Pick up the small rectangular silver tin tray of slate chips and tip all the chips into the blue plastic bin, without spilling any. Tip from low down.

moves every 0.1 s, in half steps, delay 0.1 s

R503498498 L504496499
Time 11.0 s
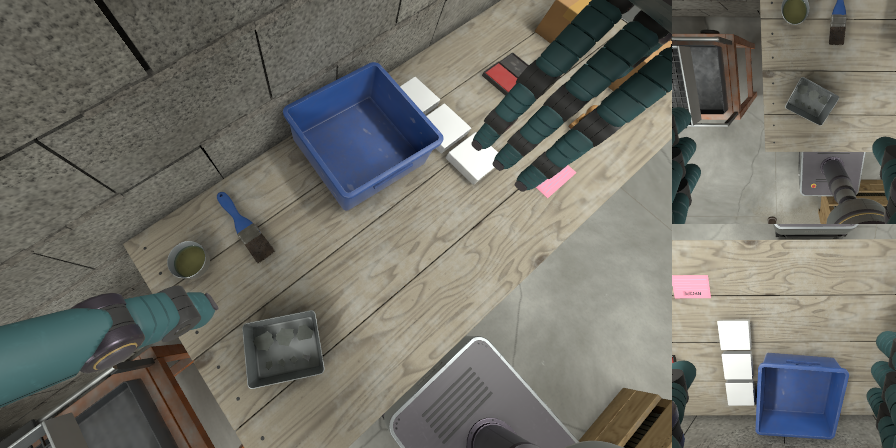C570 R577581320499600500422499437202t500381732i537616735m500616735r463616735e666465254 L447569236500600500578500562202t500620732i537383734m500383734r463383734e533477163

R498500494498502501500t500506500i500494500m500494500r500494500
R487504487497506502500t500511500i500489500m500489500r500489500 L503496498
R472512474492514503500t500511500i500489500m500489500r500489500
R454520457488522504500t500509499i500489499m500489499r500489499
R443526450485526504500t500507499i500489499m500489499r500489499
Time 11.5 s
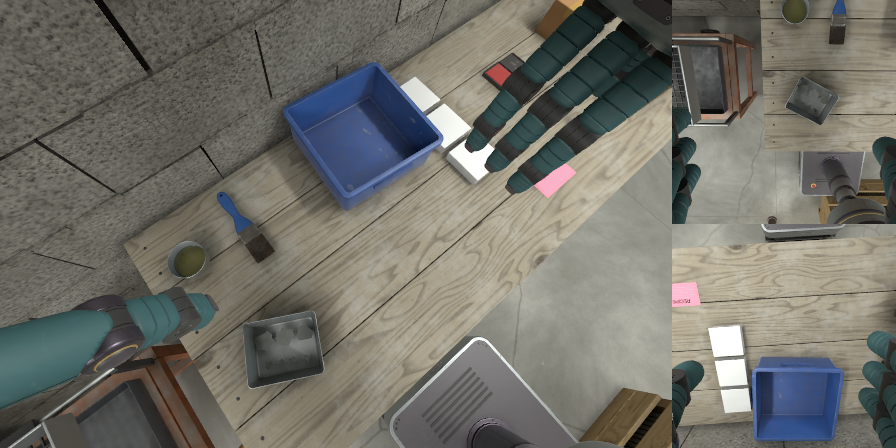C570 R573583315498600496418496444185t500392732i537605735m500605735r463605735e664466255 L447569236500600500578500562202t500620732i537383734m500383734r463383734e533477163

R438528447484528505500t500506500i500490500m500490500r500490500
R438528447483530508500t500507500i500495500m500495500r500495500
R440530446482530509500i500499500m500499500r500499500
R442530446482530509500t500502501i500496500m500496500r500496500
R444532448482530509500t500499500i500499500m500499500r500499500 L504496499
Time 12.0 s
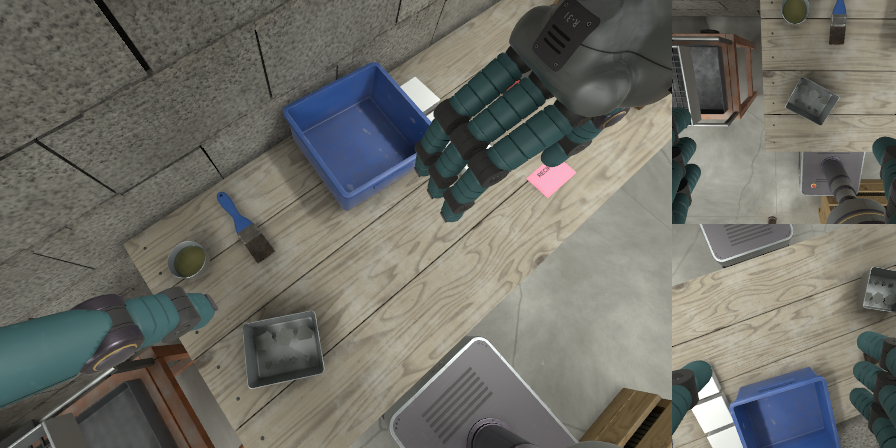C570 R555591301490598482406485470165t500401732i537594735m500594735r463594735e655471258 L447569236500600500578500562202t500620732i537383734m500383734r463383734e533477163

R443530450483530511500t500503499
R445532449483530511500t500509501i500497501m500497501r500497501
R446532451483532511500t500503499i500501500m500501500r500501500
R447532452482532509500i500501500m500501500r500501500
R449534451482530509500
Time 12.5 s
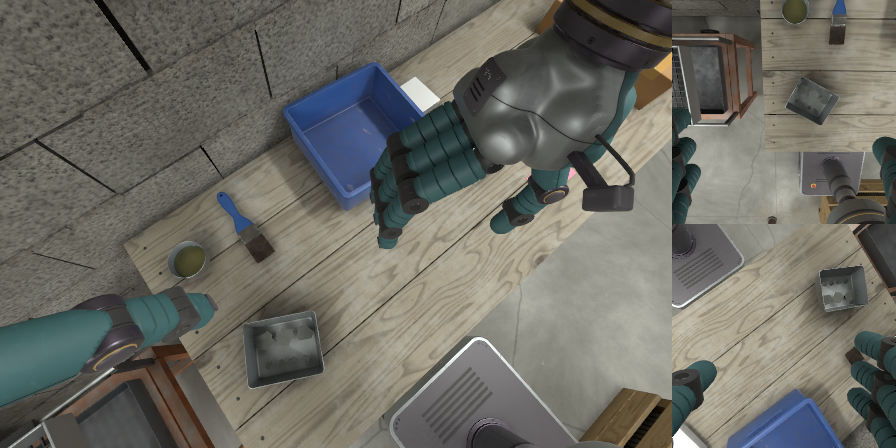C570 R539601287478593472403477502158t500405732i537592735m500592735r463592735e650475260 L447569236500600500578500562202t500620732i537383734m500383734r463383734e533477163

R450534453483530511500
R450534453481532512500
R451536454481532512500
R453538456483532511500
R455536456482532509500
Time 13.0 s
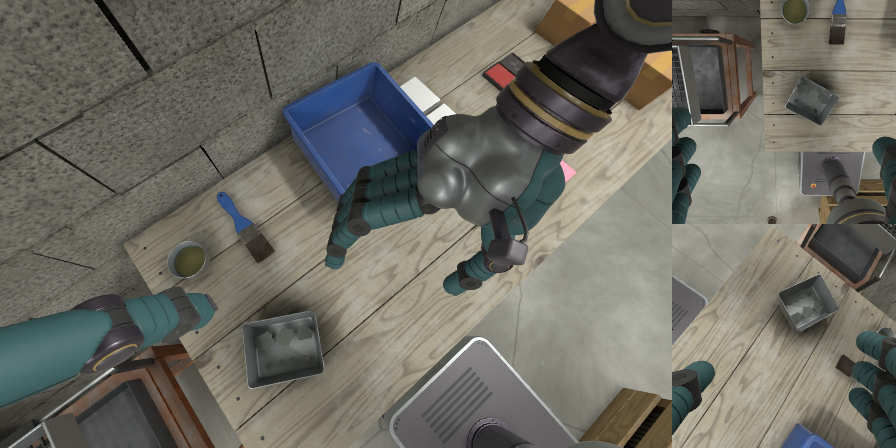C570 R524611274462586466410474534161t500403732i537593735m500593735r463593735e646480263 L447569236500600500578500562202t500620732i537383734m500383734r463383734e533477163

R455538456482532509500
R457538458483532511500
R458540457483532511500
R459540458483532511500
R461542460482532509500
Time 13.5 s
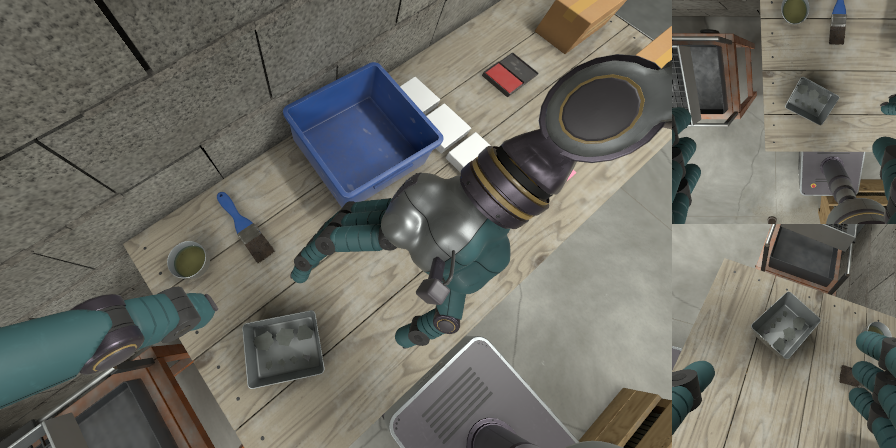C570 R511622263447578466426477563162t500403732i537594735m500594735r463593735e644485267 L447569236500600500578500562202t500620732i537383734m500383734r463383734e533477163

R462544461482532509500
R462546461483532511500
R463546463483532511500
R466548463482532509500
R468550466482532509500
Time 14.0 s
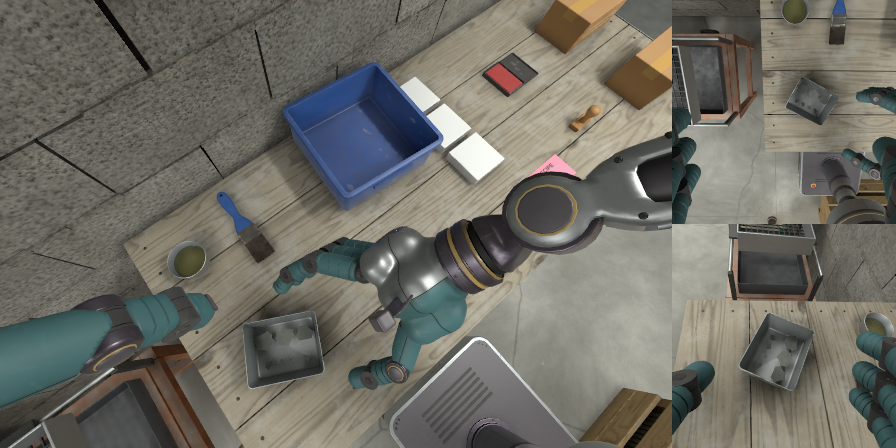C570 R499635253433569472449486585162t500403732i537594735m500594735r463594735e642499277 L447569236500600500578500562202t500620732i537383734m500383734r463383734e533477163

R471554467483532511500
R471554469483532511500
R475552474483530511500e525676561
R477548477485524510500
R484540482489516509500
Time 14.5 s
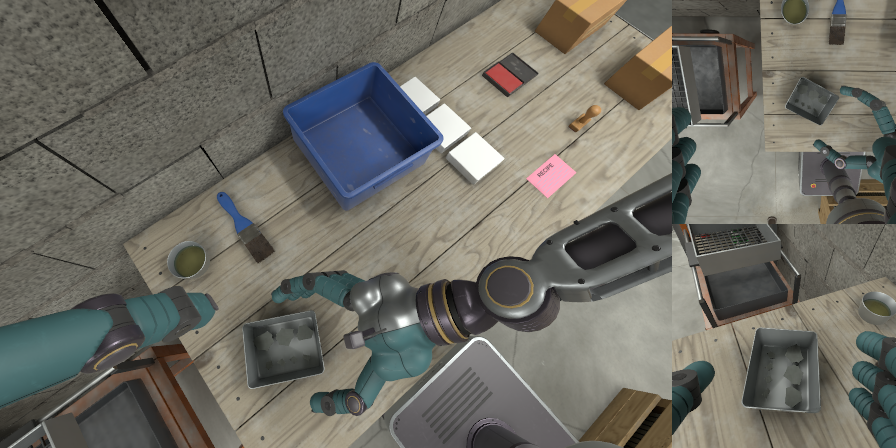C570 R491651245423562483476498597162t500403732i537594735m500594735r463594735e645533293 L447569236500600500578500562202t500620732i537383734m500383734r463383734e533477163

R490530487 L503496498
R496516495
hold
R503496500
hold
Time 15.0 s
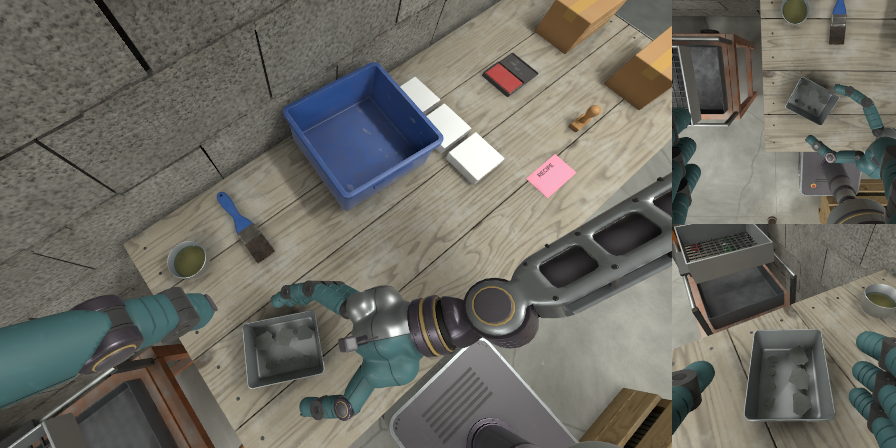C570 R488657243421559485481500598162t500403732i537594735m500594735r463594735e646551296 L447569236500600500578500562202t500620732i537383734m500383734r463383734e533477163

hold
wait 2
R504492499
R506492501
hold
hold
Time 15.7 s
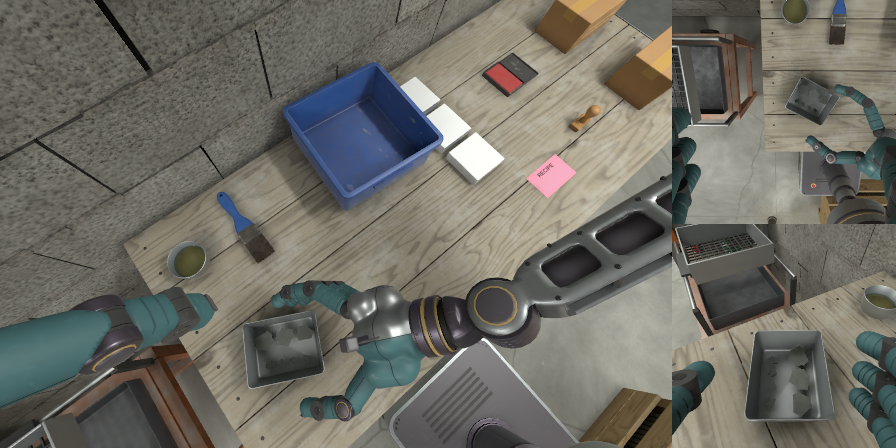C570 R488656243421559485481500598162t500403732i537594735m500594735r463594735e647551296 L447569236500600500578500562202t500620732i537383734m500383734r463383734e533477163

hold
R497512500t500506500i500495500m500495500r500495500
R492530503501500502500
R491552505
R492564503i500497500m500497500r500497500
R497566502t500499501i500499500m500499500r500499500
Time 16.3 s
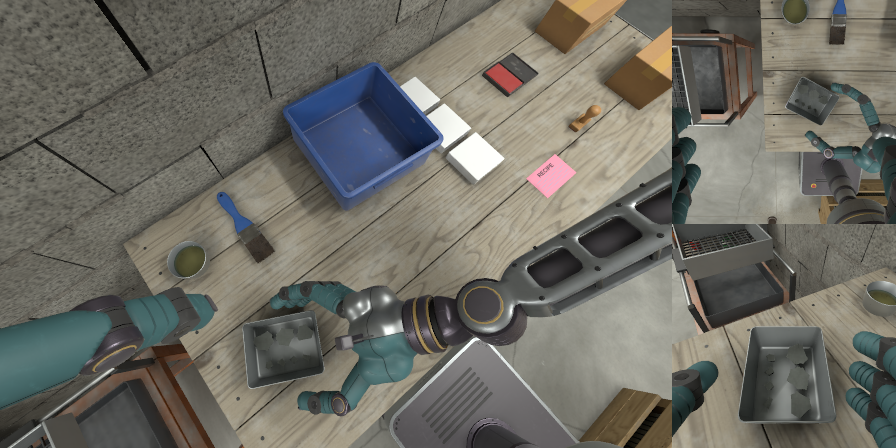C570 R486663243421559485481500598153t500408731i537589735m500589735r463589735e645557296 L447569236500600500578500562202t500620732i537383734m500383734r463383734e533477163

R503556500t500503501i500497500m500497500r500497500
R506538501t500501500i500499500m500499500r500499500
R504522499t500505500i500497500m500497500r500497500
Rt500501500i500501500m500501500r500501500
R503500500i500501500m500501500r500501500
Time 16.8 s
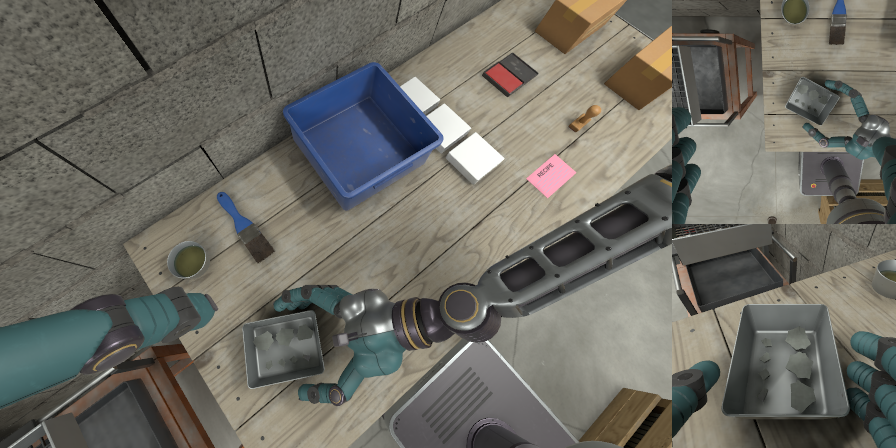C570 R486676244420558484481500598148t500410732i537587735m500587735r463587735e645571295 L447569236500600500578500562202t500620732i537383734m500383734r463383734e533477163

Rt500499500i500501500m500501500r500501500
hold
Rt500503500i500497500m500497500r500497500
R502498499t500508500i500492500m500492500r500492500
Rt500512500i500488500m500488500r500488500
Ri500488500m500488500r500488500
Rt500507500i500488500m500488500r500488500
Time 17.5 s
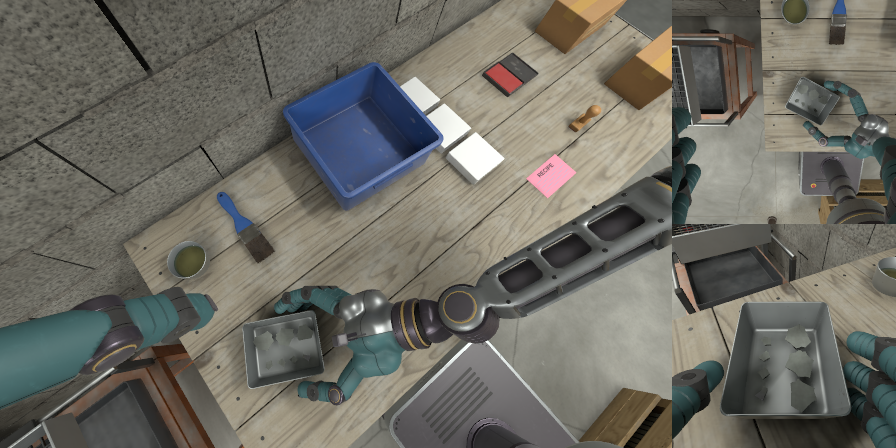C570 R486677244420559485481500598136t500416732i537581735m500581735r463581735e645571295 L447569236500600500578500562202t500620732i537383734m500383734r463383734e533477163

R504496499t500504500i500488500m500499500r500488500
Rt500495500i500488500m500502500r500488500
Rt500499500i500500501m500498500r500501500
Rt500509500i500499500m500492500r500498500
Rt500520500i500497500m500488500r500496500
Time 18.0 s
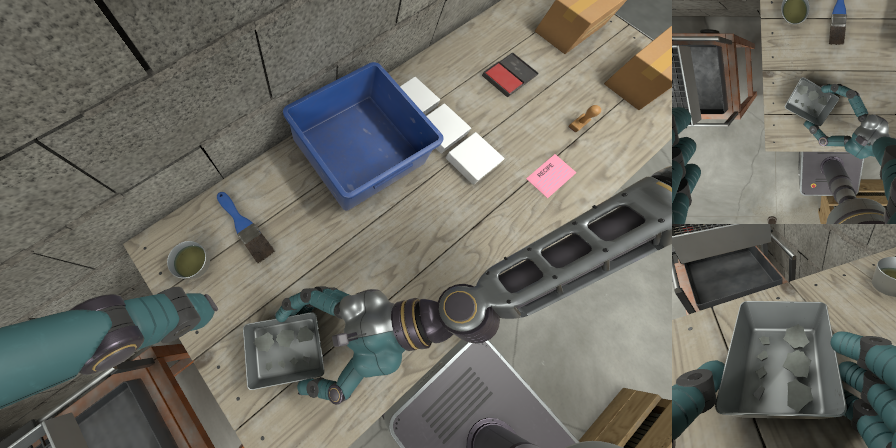C570 R486677244420559485481500598129t500418732i537565735m500576735r463568735e645571295 L447569236500600500578500562202t500620732i537383734m500383734r463383734e533477163

Rt500520500i500493499m500489500r500491500
Rt500522499i500489499m500483499r500485499
Rm500482499r500484499
Rm500481499r500483499
R503488500
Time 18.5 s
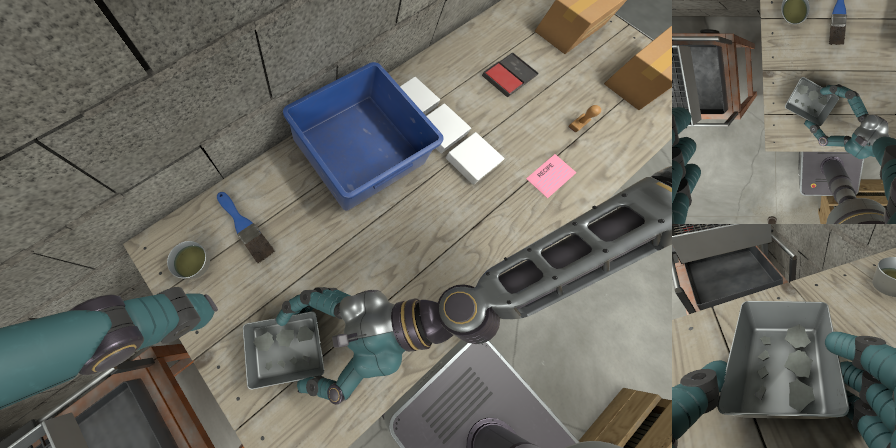C570 R486677244420559485481499598121t500424732i537557734m500573735r463569735e645571295 L447569236500600500578500562202t500620732i537383734m500383734r463383734e533477163

R503474500r500484499
R503454500
R504438502
R509430508e498432501 Le493512511
R512432516502498499500e503422500
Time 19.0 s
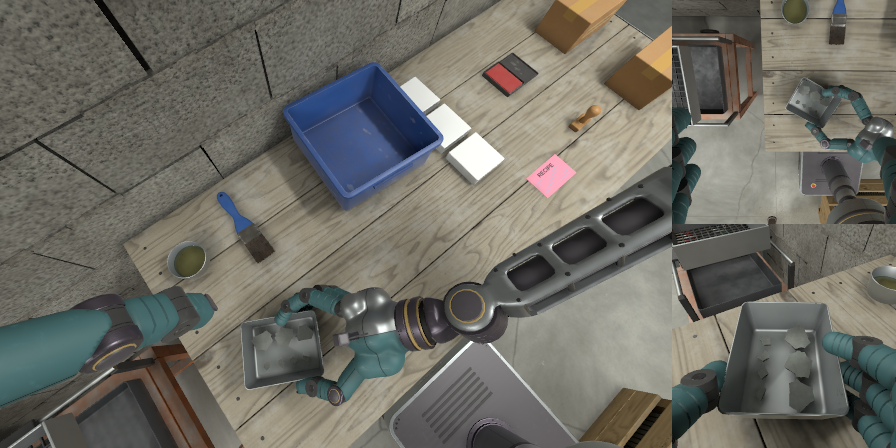C570 R486670244420559485482500598121t500424732i537555734m500573735r463569735e645564296 L447569236500600500578500562202t500620732i537383734m500383734r463383734e533477163

R514444524503498498500e500428497
R513460523503498498500e499442496
R508476517e500468497
Re496494498
R503496500500500500500
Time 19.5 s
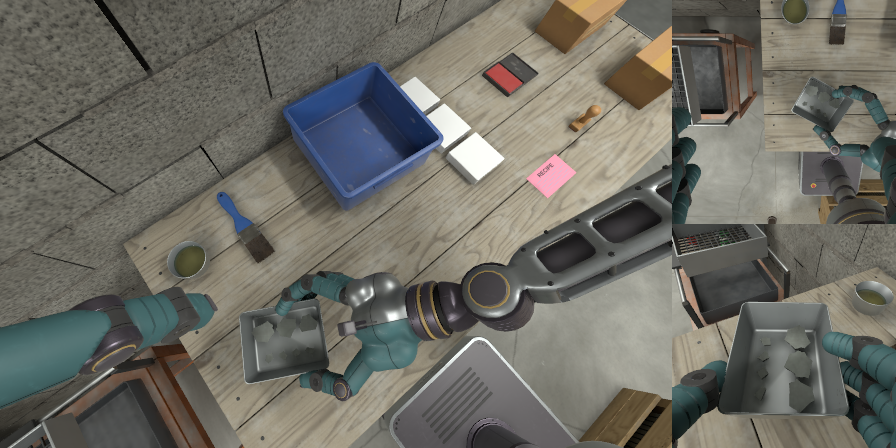C570 R488658249422561485480498598121t500424732i537555734m500573735r463569735e646547295 L447569236500600500578500562202t500620732i537383734m500383734r463383734e533477163

hold
hold
R509484511
R516470523502498499500
R526454546505498496500
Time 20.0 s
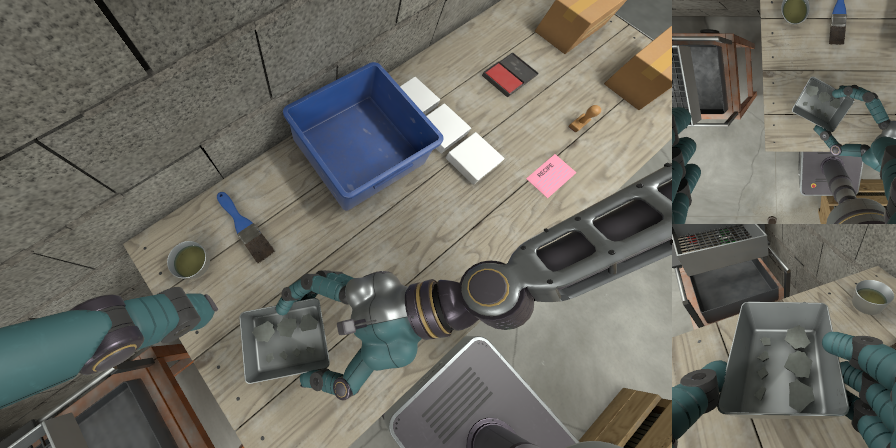C570 R489658250422561485480498598121t500424732i537555734m500573735r463569735e646546295 L447569236500600500578500562202t500620732i537383734m500383734r463383734e533476163

R534442562507496492500
R543438578510496490500
R544438585510496490500
R545444589509496488500
R544448592510498487500
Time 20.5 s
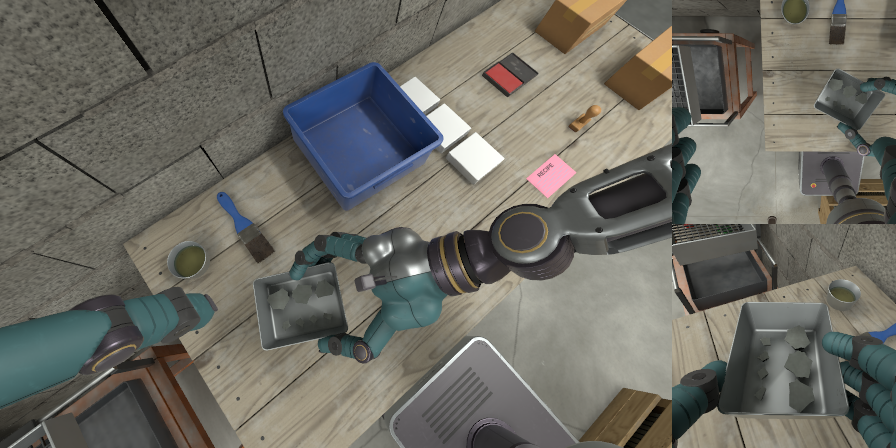C570 R497645267426566487477494597121t500424732i537555734m500573735r463569735e649517289 L447569236500600500578500562202t500620732i537383734m500383734r463383734e533476163

R544448592512498486500
R547450593512498486500
R547452595513498487500
R548458597513496487500
R545460597513496485500
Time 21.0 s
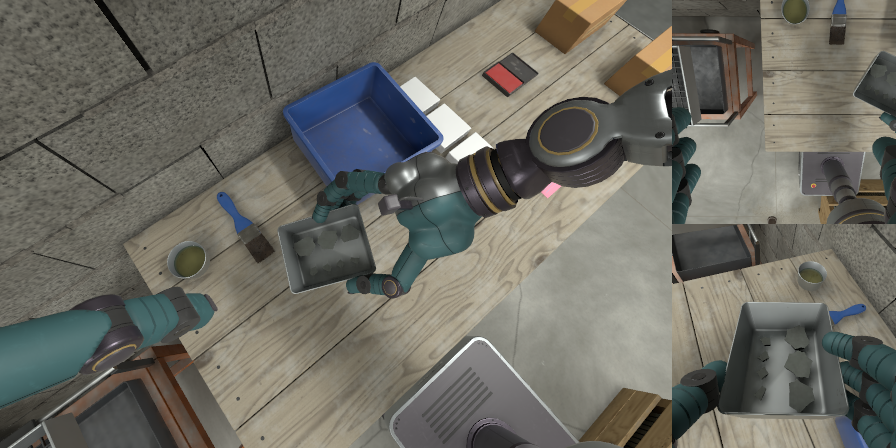C570 R509633291434574490473488596121t500424732i537555734m500573735r463569735e646493275 L447569236500600500578500562202t500620732i537383734m500383734r463383734e533476163

R545462597513498485500e461470454
R544462595514498486500e463480463
R545464597516498485500e466492476
R542466599516498485500
R543472601516496482500
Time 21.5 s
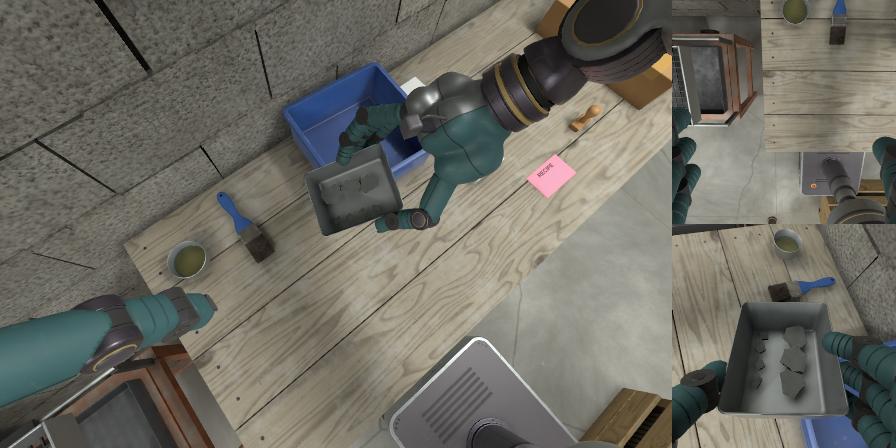C570 R520625317443582495467482593121t500424732i537555734m500573735r463569735e641485266 L447569236500600500578500562202t500620732i537383734m500383734r463383734e533477163

R543478601516496482500
R541484600519496482500
R539492602521496481500
R537502598522494480500
R533514597523494477500
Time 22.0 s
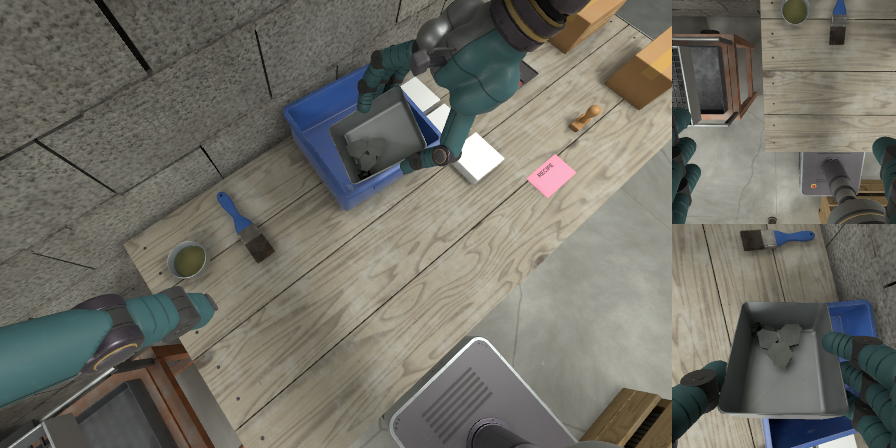C570 R531621344458590504458476588121t500424732i537555734m500573735r463569735e634489265 L447569236500600500578500562202t500620732i537383734m500383734r463383734e533477162

R528526590523494477500
R519536579527494476500
R512540570529492475500
R502540552529492472500
R497540538529492472500
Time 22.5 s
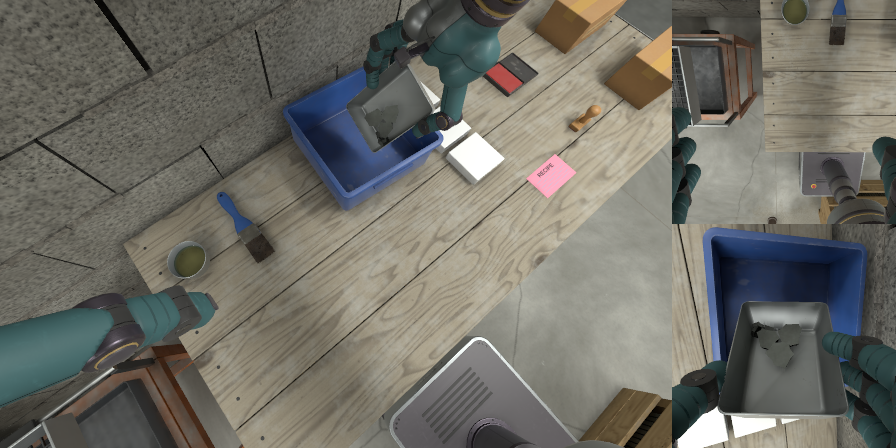C570 R537630367477595519446471579121t500424732i537555734m500573735r463569735e620504267 L447569237500600500578500562202t500620732i537383734m500383734r463383734e533476162

R484536515532492472500
R477528500532490472500
R470518485531490471500
R471514479528492471500
R470510475527492473500
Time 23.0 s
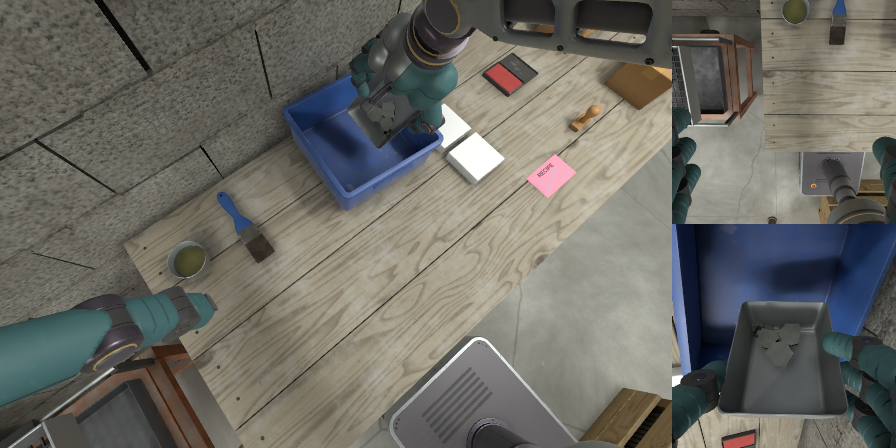C570 R533639371498592540432470567121t500424732i537555734m500573735r463569735e601516255 L447569236500600500578500562202t500620732i537383734m500383734r463383734e533476162

R473508475526492475500
R479506476524492476500
R480506475524492479500
R481504476524494481500
R483502475523494484500
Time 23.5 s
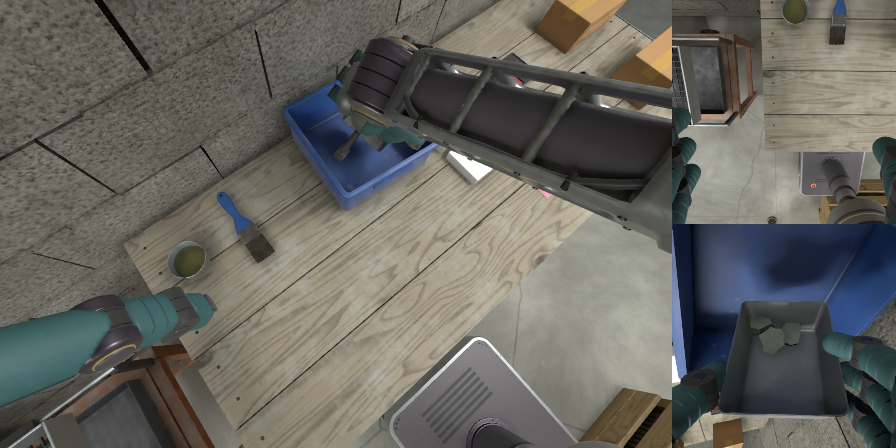C570 R527642367512582556422473557121t500424732i537555734m500573735r463569735e584528238 L447569236500600500578500562202t500620732i537383734m500383734r463383734e533476162

R486502473523494484500
R488502471523496484500
R486502473525496483500
R487502474525496483500
R489504473524496486500
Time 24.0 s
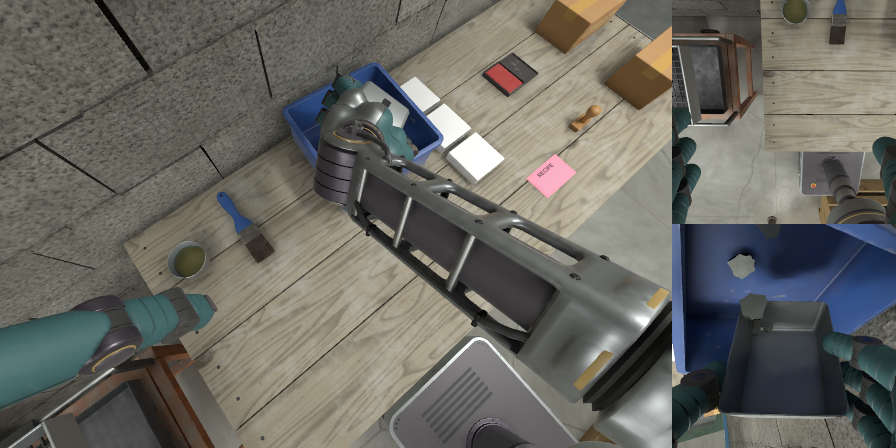C570 R522644360520565573415474546121t500424732i537555734m500573735r463569735e574539221 L447569236500600500578500562202t500620732i537383734m500383734r463383734e533476163

R490504475524496486500
R492502473524496486500
R492498473524496486500
R493494475523494487500
R493490478521496488500e494572467
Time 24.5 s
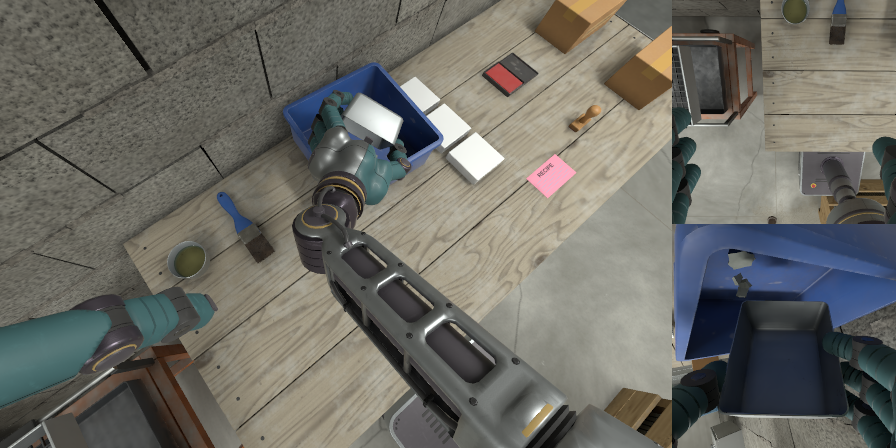C570 R519645354524545586411476538121t500424732i537555734m500573735r463569735e568555207 L447569236500600500578500562202t500620732i537383734m500383734r463383734e533477163

R498490484517498489500
R499494488512498493500
hold
hold
hold
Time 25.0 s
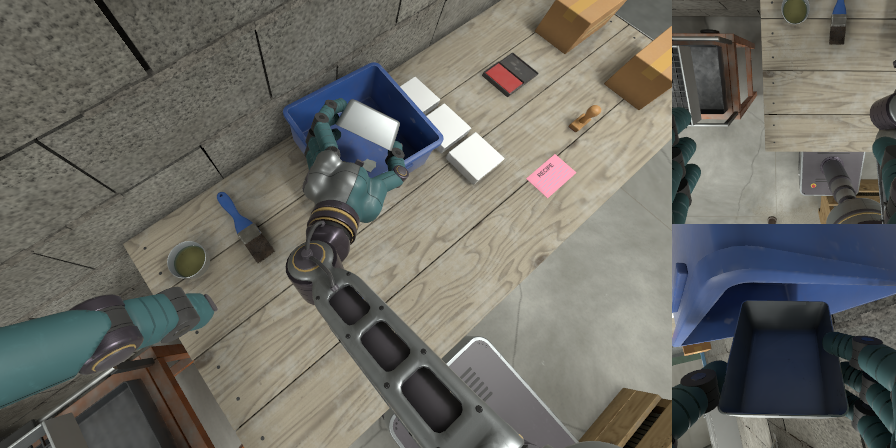C570 R517644350525532591408478533121t500424732i537555734m500573735r463569735e567566199 L447569236500600500578500562202t500620732i537383734m500383734r463383734e533477163

hold
R503494498502500499500
R504494499
R505496503497500502500
R509498511489502506500
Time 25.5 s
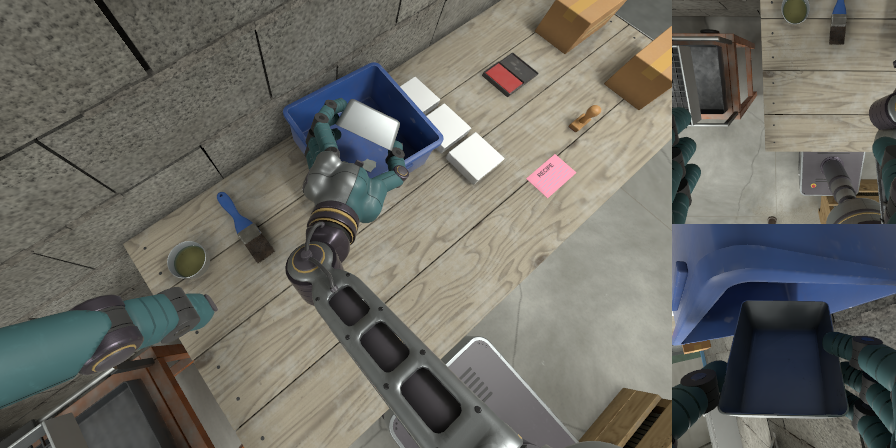C570 R517644350525532591408478533121t500424732i537555734m500573735r463569735e567566199 L447569236500600500578500562202t500620732i537383734m500383734r463383734e533477163

R513500520480504510500
R518500529474506515500
R522494534469506519500
R523488536466506522500
R523484536466506522500
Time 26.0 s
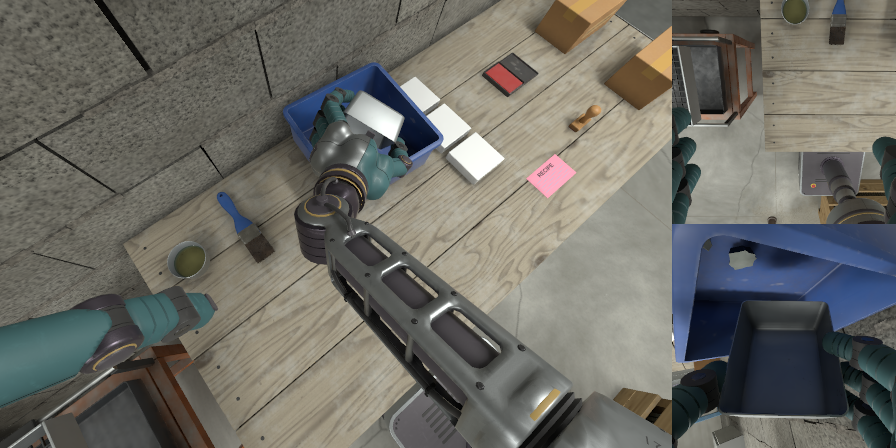C570 R520645357524553581412476542121t500424732i537555734m500573735r463569735e569553210 L447569236500600500578500562202t500620732i537383734m500383734r463383734e533477163

R526482536466506522500
R527484535467506523500
R530484535469506525500
R532482534470506526500
R535480531471508528500
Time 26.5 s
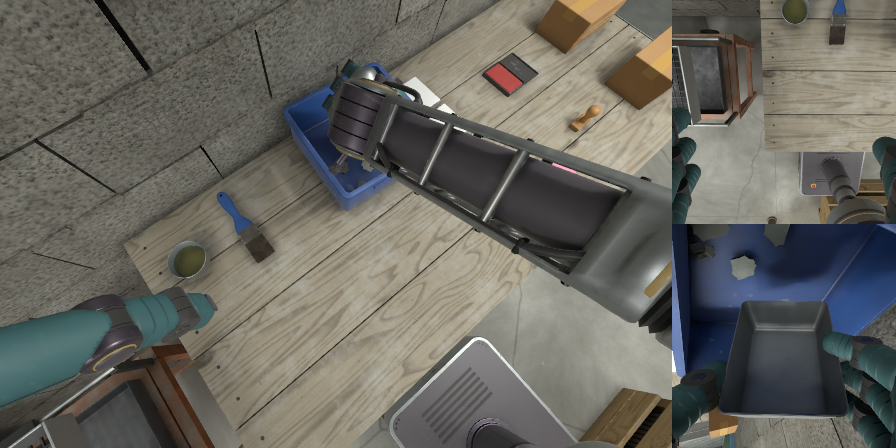C570 R526643365515578561420473554121t500424732i537555734m500573735r463569735e580532233 L447569236500600500578500562202t500620732i537383734m500383734r463383734e533477163

R535480526472510529500
R536480523473510531500
R537474522475510533500
R536470517473510531500
R531464507473510531500
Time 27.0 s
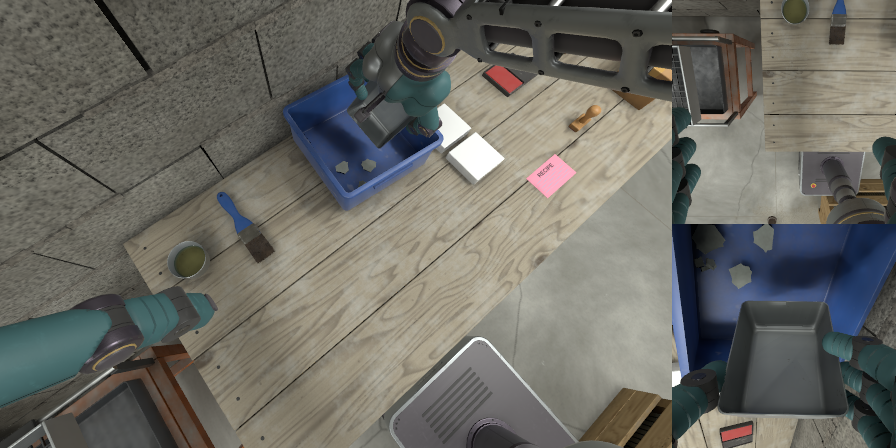C570 R534639372497592540433469567121t500424732i537555734m500573735r463569735e599517253 L447569236500600500578500562202t500620732i537383734m500383734r463383734e533477163

R524460491473510531500
R515454470475510530500
R506448452475510530500
R495448432474508528500
R489452422475508527500
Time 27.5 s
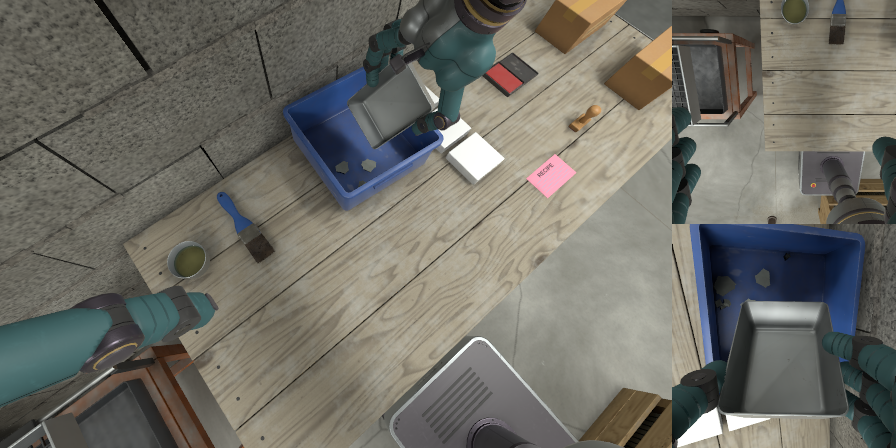C570 R537628366475595521448469580121t500424732i537555734m500573735r463569735e620502265 L447569236500600500578500562202t500620732i537383734m500383734r463383734e533477163

R481462411476508524500
R473472404477508523500
R469484399479506522500
R467496396479504519500e524486504
R466506395479504519500e518494506
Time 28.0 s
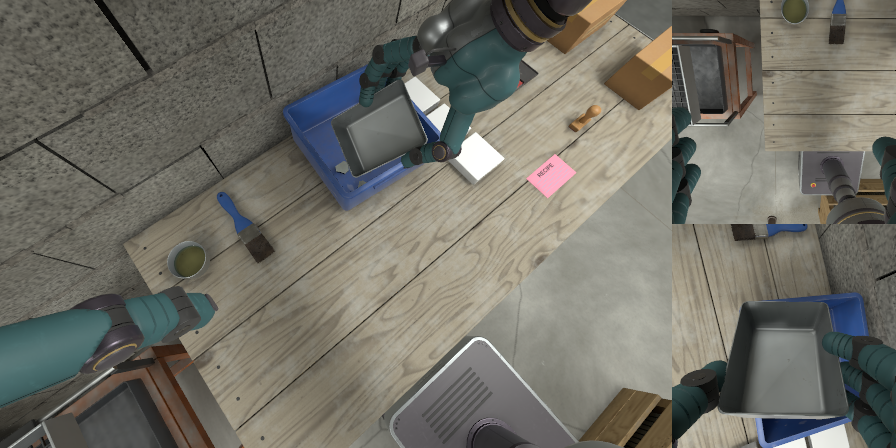C570 R530621341456589507461474588121t500424732i537555734m500573735r463569735e635487264 L447569236500600500578500562202t500620732i537383734m500383734r463383734e533477163

R463514394481504518500
R464520399482504516500
R463524397484504515500
R462528400484502515500
R461528398486502514500
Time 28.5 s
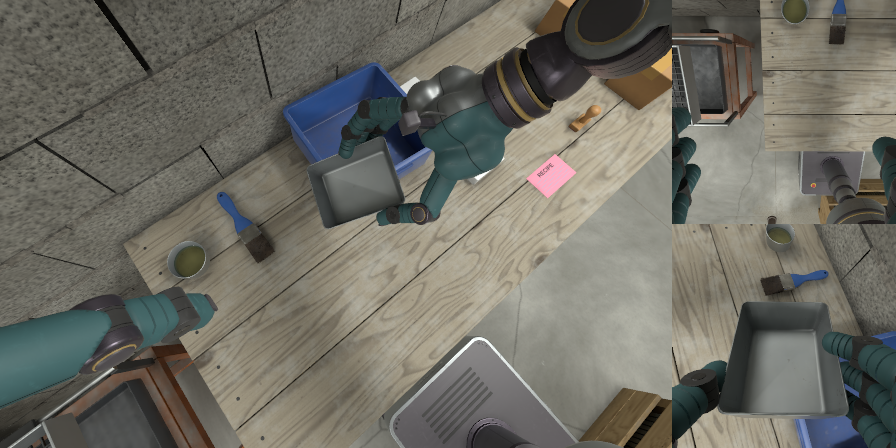C570 R519626314443582498469481593121t500424732i537555734m500573735r463569735e640484264 L447569236500600500578500562202t500620732i537383734m500383734r463383734e533477163

R461530401486502514500
R459532400486502514500
R462536403486502514500
R462536403488502514500
R460540404488502514500
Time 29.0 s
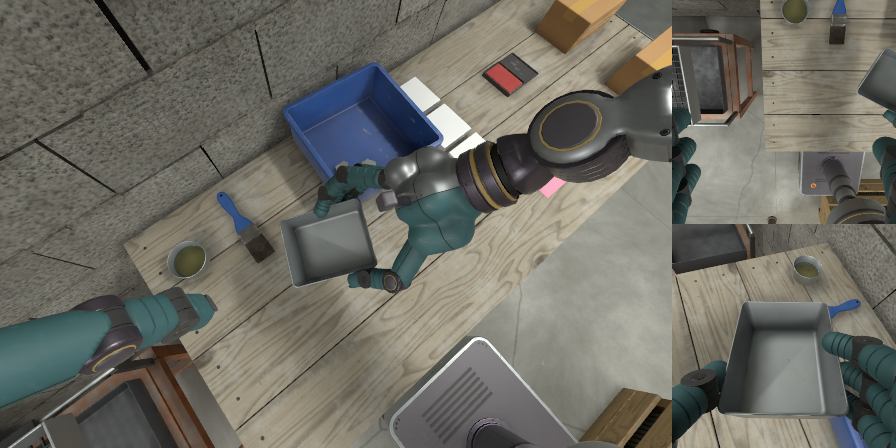C570 R507635289434575492474487596121t500424732i537555734m500573735r463569735e643491271 L447569236500600500578500562202t500620732i537383734m500383734r463383734e533477163

R460540404488502514500
R460544407487502515500
R460546407487502515500
R461550411488502514500
R462554413488502514500
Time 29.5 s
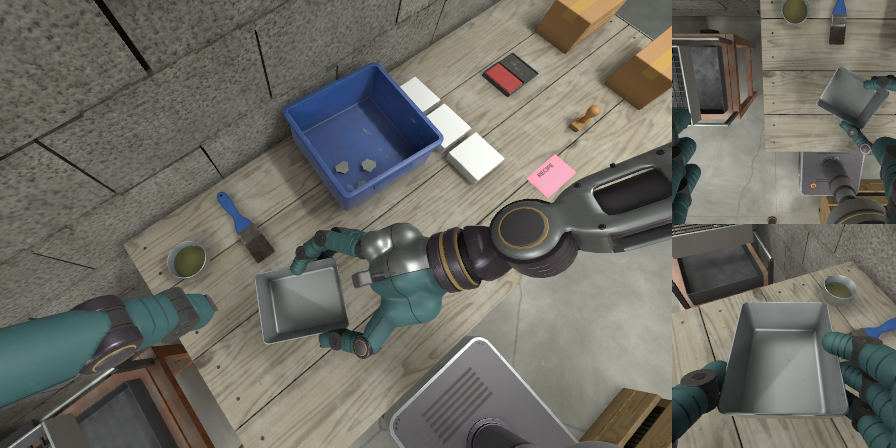C570 R496647264427567488479493597121t500424732i537555734m500573735r463569735e646515287 L447569236500600500578500562202t500620732i537383734m500383734r463383734e533477163

R463562417488502514500
R468570423490502513500
R476578440491502512500
R485582458
R496574478
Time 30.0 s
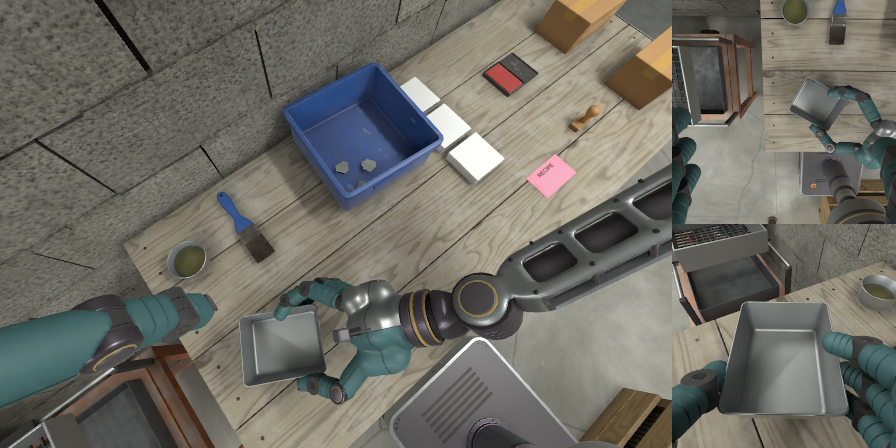C570 R486666246422561486482498598121t500424732i537555734m500573735r463569735e644553295 L447569236500600500578500562202t500620732i537383734m500383734r463383734e533477163

R500556487e506592498
R505536496497500502500e509566498
R505520496e503538498
R504506499e502516499
Re496506498 L504496499
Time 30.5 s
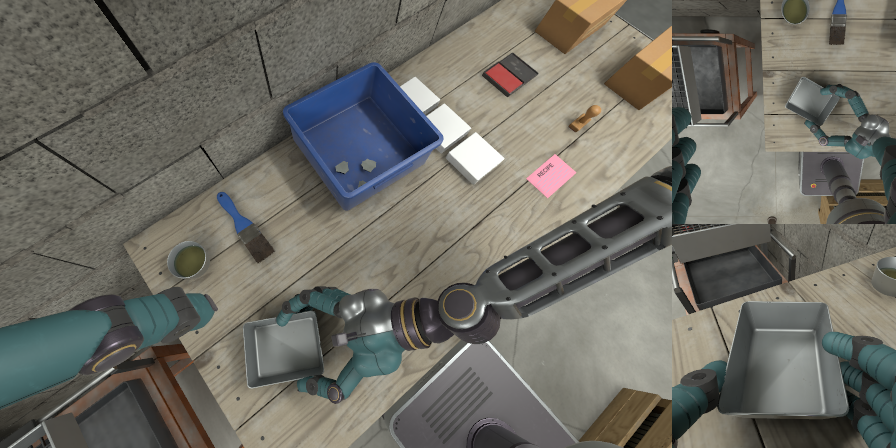C570 R486677244421559485481500598121t500424732i537555734m500573735r463569735e645572295 L447569236500600500578500562202t500620732i537383734m500383734r463383734e533477163

R503498498
hold
Rt500515499m500486499r500488499
Rt500505500m500495500r500496500
R503496500t500499500i500501500m500501500r500501500
R503494500t500499500i500502500m500502500r500502500
R503490500t500499500i500503500m500502500r500502500
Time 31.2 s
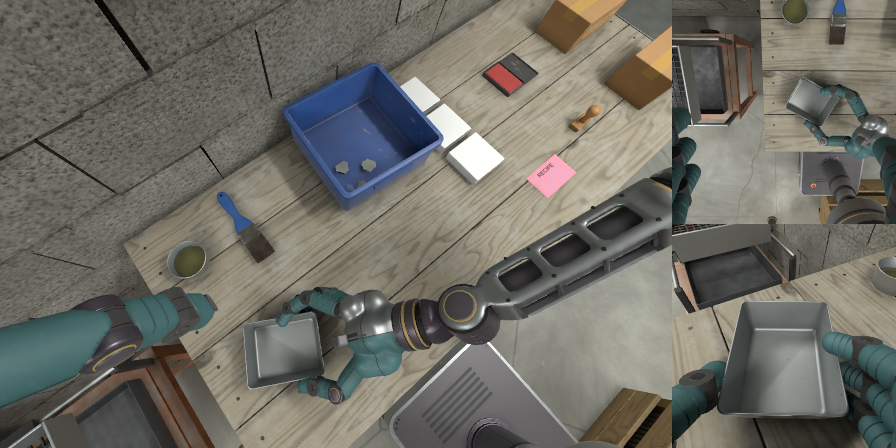C570 R486677244421559485481499598124t500422732i537555734m500575735r463570735e646573295 L447569236500600500578500562202t500620732i537383734m500383734r463383734e533477163

R502484499t500498500i500503500m500502500r500502500
R503478498t500495500i500508500m500505500r500506500
R503464498t500488500i500518501m500512500r500513500
R503448500t500483500i500528501m500517500r500518500
R504428502t500481500i500530501m500518500r500518500
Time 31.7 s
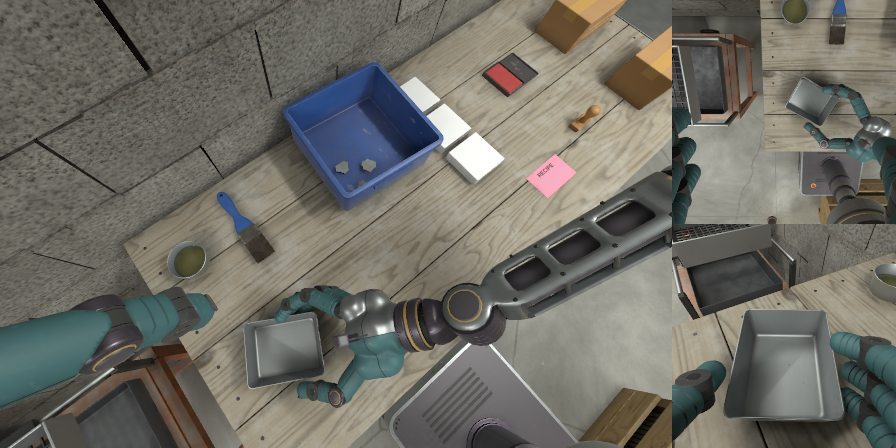C570 R486672244420559485481500598141t500414732i537568735m500583735r463580735e646569296 L447569236500600500578500562202t500620732i537383734m500383734r463383734e533477163

R507414499t500485500i500527500m500517500r500517500
R513402500t500489500m500509500
R518396501i500508499m500503499
R531400504t500498499m500498499
R539410505t500501500m500498500
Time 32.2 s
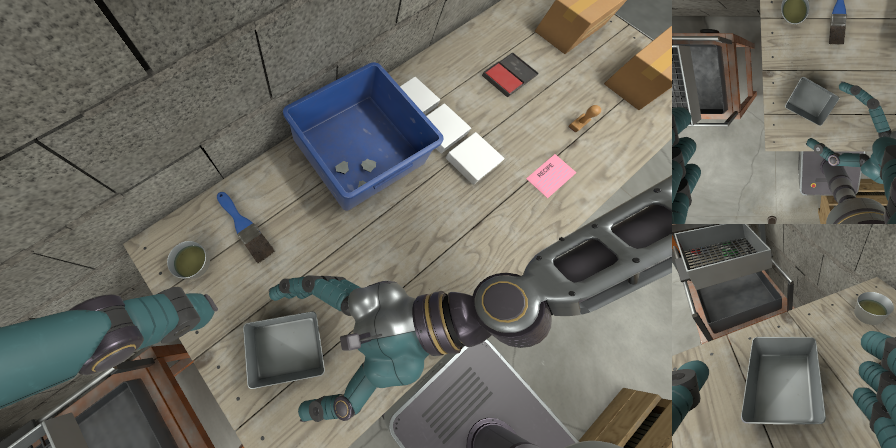C570 R489648244420559486482500598176t500396732i537599735m500601735r463599735e648547296 L447569236500600500578500562202t500620732i537383734m500383734r463383734e533477163

R538436506
R529462505
R518484504
hold
R503498500
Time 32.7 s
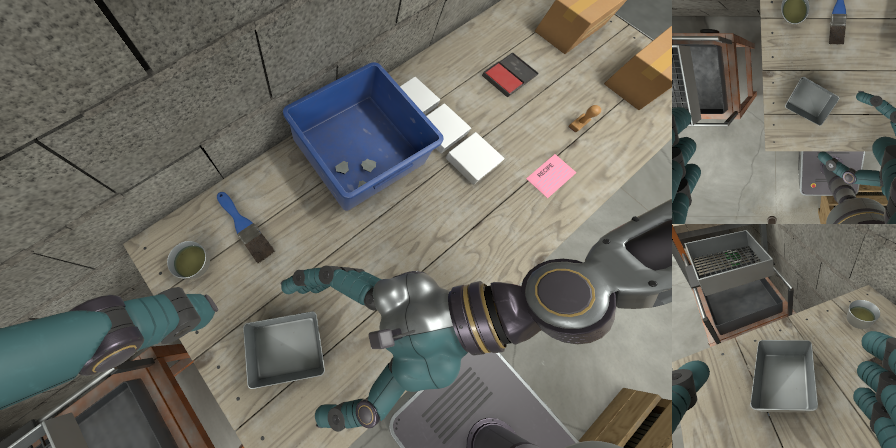C570 R496637245421559485481500598174t500397732i537600735m500599735r463600735e655531295 L447569236500600500578500562202t500620732i537383734m500383734r463383734e533477163

hold
hold
hold
hold
hold
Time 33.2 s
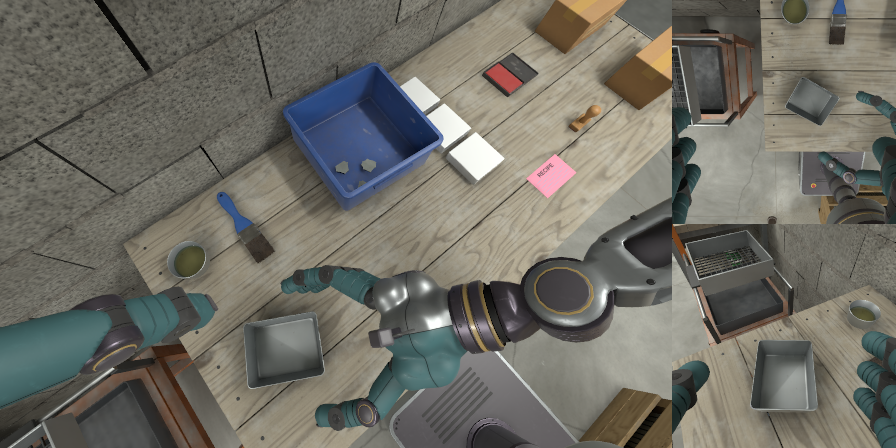C570 R496637245421559485481500598174t500397732i537600735m500599735r463600735e655531295 L447569236500600500578500562202t500620732i537383734m500383734r463383734e533477163

hold
hold
hold
hold
hold
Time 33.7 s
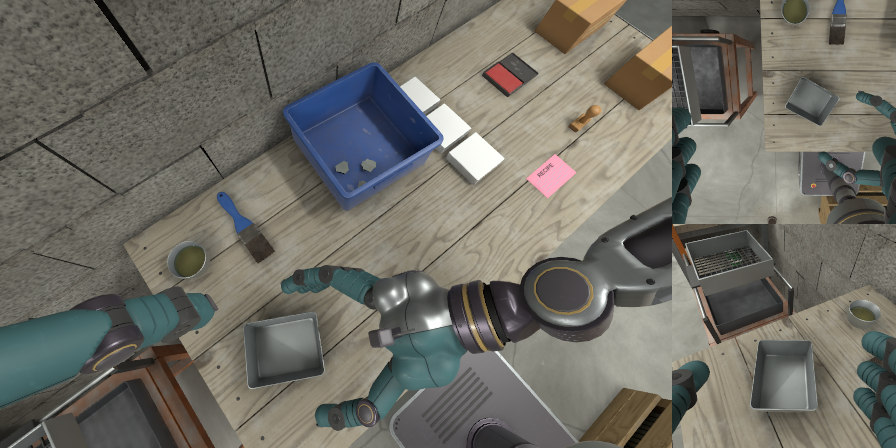C570 R496637245421559485481500598174t500397732i537600735m500599735r463600735e655531295 L447569236500600500578500562202t500620732i537383734m500383734r463383734e533477163

done
